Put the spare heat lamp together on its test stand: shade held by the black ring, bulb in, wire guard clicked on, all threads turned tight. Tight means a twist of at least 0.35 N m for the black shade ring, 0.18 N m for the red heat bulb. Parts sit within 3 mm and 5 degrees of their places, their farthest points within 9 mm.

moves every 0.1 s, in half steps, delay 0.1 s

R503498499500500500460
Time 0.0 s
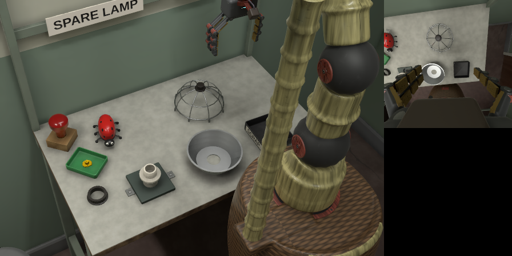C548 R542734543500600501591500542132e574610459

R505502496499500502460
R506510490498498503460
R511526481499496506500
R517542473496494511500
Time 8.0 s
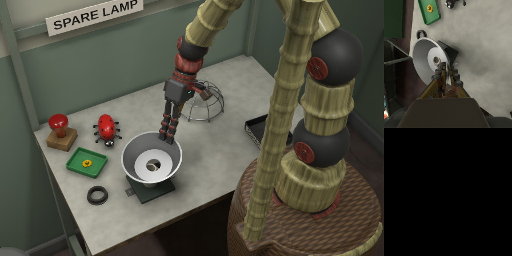C548 R494776491477591464550542576008e548626473

hold
hold
R501498498499500502500
R498498499492500505500
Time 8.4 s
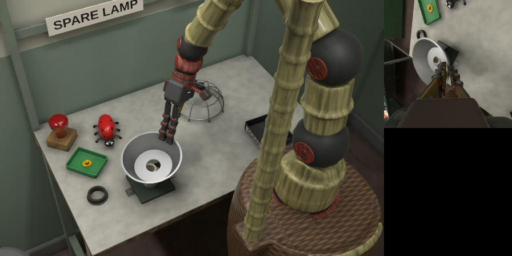C548 R494777491477590463550543575008e548626474

R496498500486500508500
R495498501485500510500
R497498501489500507500
R501502498
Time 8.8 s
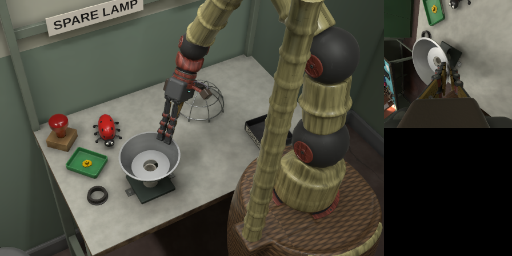C548 R493777491473585455547552571008e547630479

R502506497
R504508498
R503508499499500502500
R502508501
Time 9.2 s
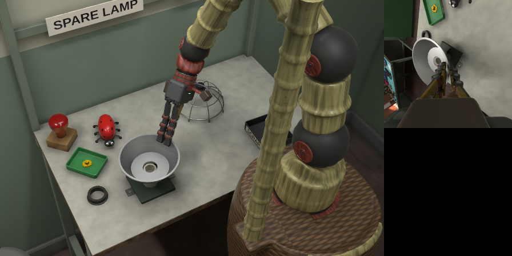C548 R493779491472585455547553571008e546631480

R503508499
R503506499
R503506499
R503506499
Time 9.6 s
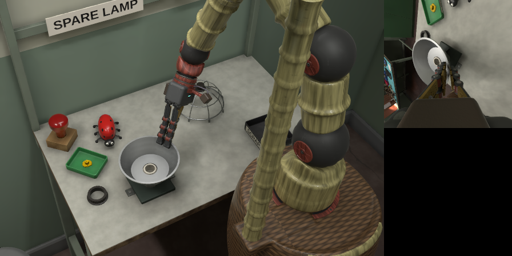C548 R493782491472585454547553571008e545633481

R503508499
R503508499
R503508499
R503506499
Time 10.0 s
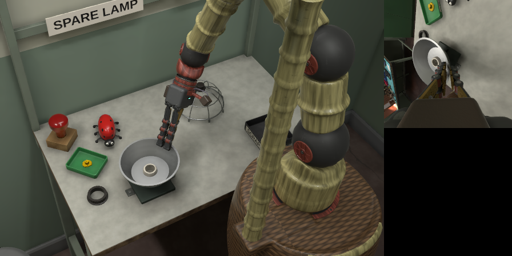C548 R493784491472585455547553571008e544634483

R503506499
R503508499
R503506499
hold
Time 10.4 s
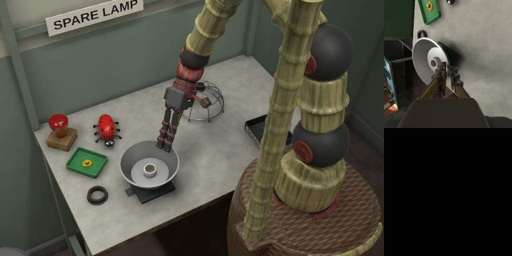C548 R493786491472584454546554570008e543636484

hold
hold
R502498497503500499516
hold
hold
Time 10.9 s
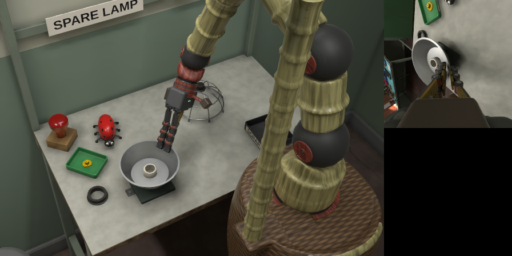C548 R493786491471584454546554570008e543636484

hold
R503498499
R503498499501500498500
hold
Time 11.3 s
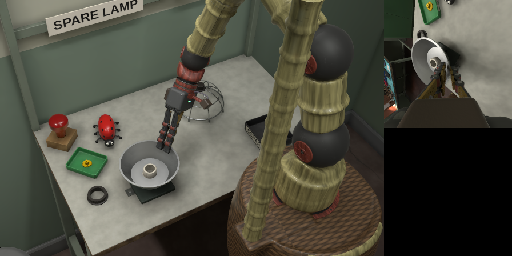C548 R493787491472584455546554571018e543636484

hold
hold
hold
R505488503
R510474511500500500540
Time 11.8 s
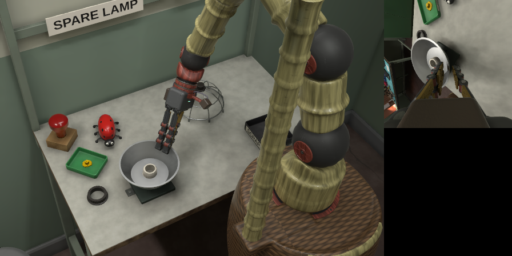C548 R493787491472585455547553571024e544636484

R514454520503500499540
R512442523505498496540
R489440507509494493540
R461448483511492493540
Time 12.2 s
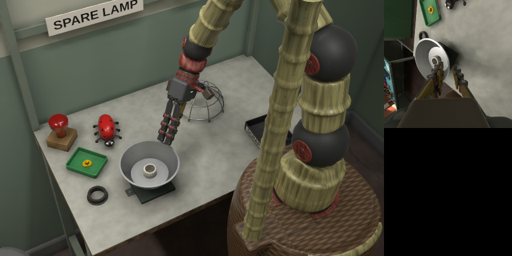C548 R495777495474586457547550572024e548629478

R434464458517490491540
R418478442520488491540
R413488436521488489537
R414494437521488489500
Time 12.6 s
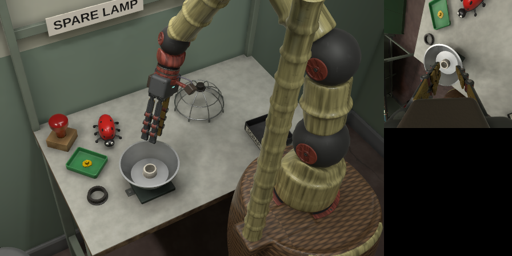C548 R479770486483593467544537582053e540625466

R416500438521488492500
R417506436520488494500
R416518438522488495500
R421532441522488495500
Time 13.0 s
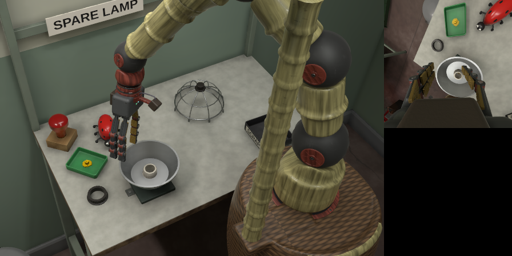C548 R460772472493598481538520590077e528627455

R433552448519490495500
R449566460518490494500
R472568476515492498500
R490558489512494500500
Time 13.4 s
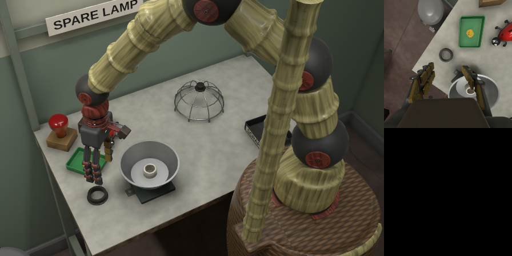C548 R446784462500600496531504595077e513637448

R501538498
R504522500502500501500
hold
hold
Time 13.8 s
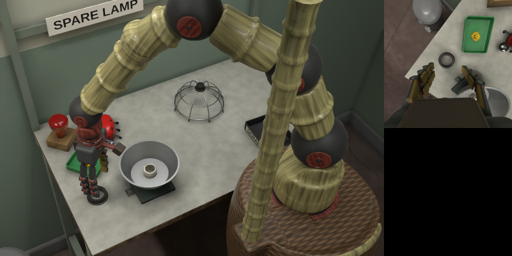C548 R445792461500600500530500595077e509641448

R503498499
hold
hold
hold
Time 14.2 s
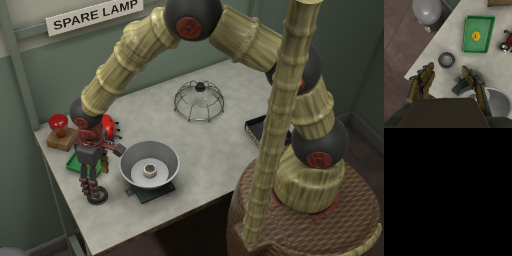C548 R445793461500600500530500595077e509641448

hold
hold
R503494499
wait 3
R499504497
R495514497
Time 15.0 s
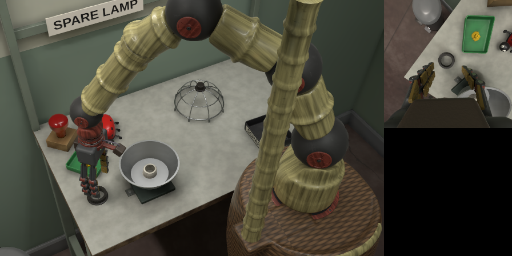C548 R445792461500600500530500595077e509641448

R493530496
R495540497
R499540497
R501530498500498500486
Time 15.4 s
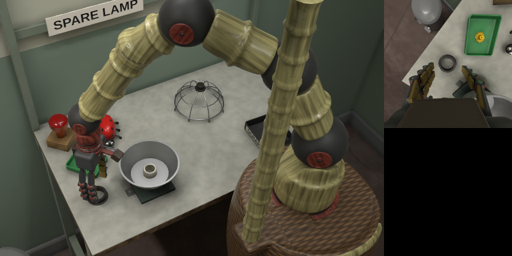C548 R443800460500600500530500595077e504647448

R503520499
R503512499
R503504499
hold
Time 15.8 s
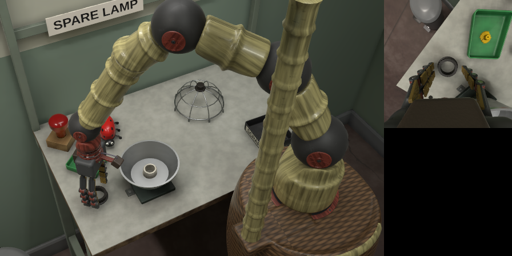C548 R443805460500600500529500596076e502650449

hold
R501496498502500501484
hold
R503496499
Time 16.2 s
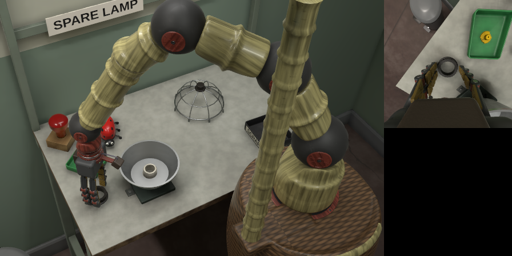C548 R443805460500600501529499596057e502650448

hold
hold
hold
R503486499
R503476499
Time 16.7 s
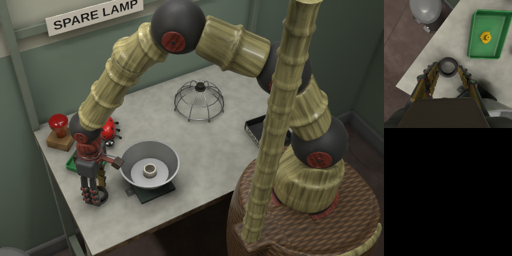C548 R443805460500600501529499596055e502649448

R503460499500494500500
R503446499498486499500
R503426499498478499500
R506412501500472500500
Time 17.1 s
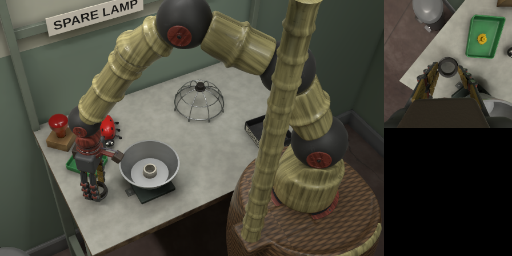C548 R443796460500600500522500598055e508642448

R519406504500468500500
R533410508500466500500
R549426516500466500500
R565444520499466497500
